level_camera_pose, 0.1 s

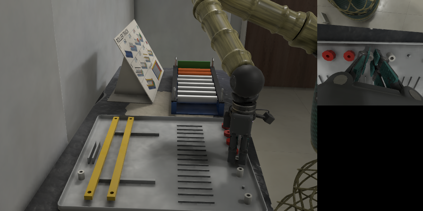R 232 541 849, -1 100 0, -31 0 -95, 12. Base. Camera 1335, 0 41 91, 100 -1 0
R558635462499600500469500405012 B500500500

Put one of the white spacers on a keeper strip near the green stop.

R558634462499600500469500405000
